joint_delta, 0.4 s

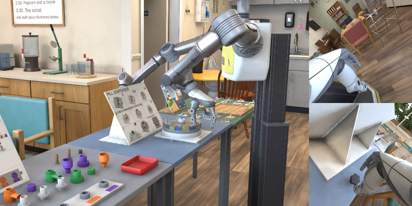R joints 58 58 -102 48 -17 54 67, 648 -411 64, 0 0 -100, 23 97 -1, 34, tips 13 16 134, 16 85 135, 7 47 81, -11 43 72. L joints 77 82 -107 119 -85 88 19, 326 398 204, -1 0 -100, 87 -50 -1, 35, tips 13 -15 134, 16 -86 135, 7 -47 80, -11 -43 71. Torso joints 822. Base. Camera 659 1919 600, -8 -98 -20, -100 8 0

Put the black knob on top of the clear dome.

R489491505486508499494499t500502500i500497500m500500500r500500500 Lt500500500i500500500m500499499r500500500 B500500500
